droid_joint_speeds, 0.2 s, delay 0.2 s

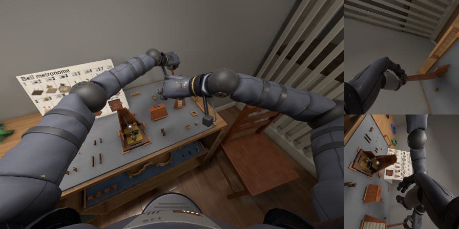R joints 79 41 -74 125 60 -47 -12, 491 11 1087, 61 20 -77, -5 98 21, 12, tips 15 33 124, 24 60 125, 6 61 125, -10 40 66, -21 40 59. L joints 83 8 -81 45 71 -30 -34, 815 2 1030, 63 9 -77, -40 89 -22, 0, tips 14 -41 124, 23 -55 125, 7 -55 125, -10 -40 65, -21 -40 58. Torso joints 702. Base. Head 0 50. Camera 127 0 1409, 64 0 -77, 0 -100 0

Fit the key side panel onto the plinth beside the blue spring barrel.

[0.00, 0.00, 0.00, 0.00, -0.01, 0.00, 0.00, 0.87, 0.000, 0.000, 0.000, 0.000, 0.000, 0.000, 0.000, 0.000, 0.000, 0.000, 0.000, 0.000, 0.000, 0.000, 0.000, 0.09, 0.02, 0.01, 0.04, 0.05, -0.08, 0.00, 1.00, 0.000, 0.000, 0.000, 0.000, 0.005, -0.001, 0.000, 0.000, 0.000, 0.000, 0.000, -0.005, -0.002, 0.000, -0.008, 0.001, 0.000, 0.000, 0.00, 0.00, 0.00]
